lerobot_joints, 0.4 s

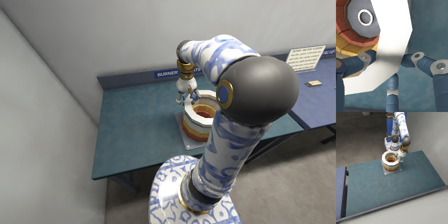R joints 29 5 26 108 -8 69 -59, 425 -53 187, -3 -9 -100, 52 85 -10, 33, tips 0 -32 147, 17 11 144, -17 11 144. Torso joints 485. Base. Camera 14 134 653, 61 -14 -78, -22 -98 0
{"j1.pos": 29.0, "j2.pos": 4.8, "j3.pos": 25.9, "j4.pos": 108.2, "j5.pos": -8.1, "j6.pos": 69.3, "j7.pos": -59.1, "grip.pos": 23, "thumb_x.pos": 0.0, "thumb_y.pos": -31.6, "thumb_z.pos": 146.8, "index_x.pos": 17.5, "index_y.pos": 11.4, "index_z.pos": 144.1, "middle_x.pos": -17.3, "middle_y.pos": 11.5, "middle_z.pos": 144.0, "t1.pos": 485.1, "forward.pos": 0.0, "left.pos": 0.0, "turn_left.pos": 0.0}

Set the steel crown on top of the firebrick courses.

{"j1.pos": 28.6, "j2.pos": 5.5, "j3.pos": 25.9, "j4.pos": 109.3, "j5.pos": -8.9, "j6.pos": 67.9, "j7.pos": -58.2, "grip.pos": 12, "thumb_x.pos": 0.0, "thumb_y.pos": 4.7, "thumb_z.pos": 127.3, "index_x.pos": 6.4, "index_y.pos": -12.5, "index_z.pos": 132.7, "middle_x.pos": -5.3, "middle_y.pos": -13.5, "middle_z.pos": 131.1, "t1.pos": 485.2, "forward.pos": 0.0, "left.pos": 0.0, "turn_left.pos": 0.0}
